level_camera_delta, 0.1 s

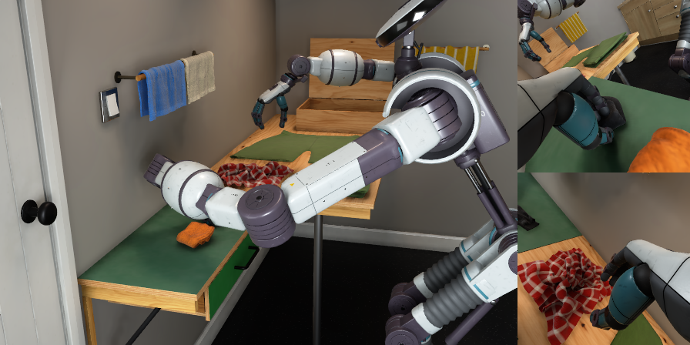R 42 510 2198, 1 100 0, -99 1 -16, 60, tips 21 17 153, 30 98 154, 6 98 154. L -157 682 1665, 18 97 19, -67 26 -70, 23, tips 21 -36 153, 30 -79 155, 6 -78 155. Base. Camera 1491, -1 31 95, 100 2 0

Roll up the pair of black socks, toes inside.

R500500500500500500499t500500500i500500500m500500500 L500501500500500500492t500496500i500505500m500506499 B500500500
